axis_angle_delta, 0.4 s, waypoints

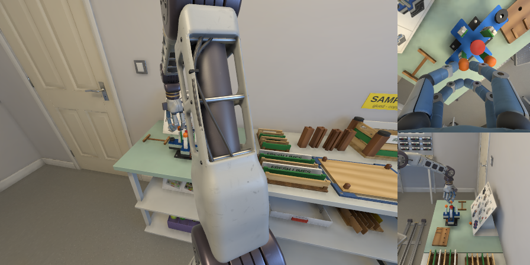R 761 -303 170, 0 0 -100, -95 31 0, 16, tips 19 -16 147, 18 17 147, -18 6 143, -18 -6 143. Base. Head -52 31. Camera 295 119 511, 52 -68 -51, -79 -61 0

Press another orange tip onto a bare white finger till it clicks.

position: 0.0 -0.2 -0.4; gripper: 0.1; thumb: 0.0 1.2 -0.5; index: 0.0 -1.8 -0.8; middle: 0.0 -0.7 -0.3; ring: 0.0 0.7 -0.3
base: 0.0 0.0 0.0
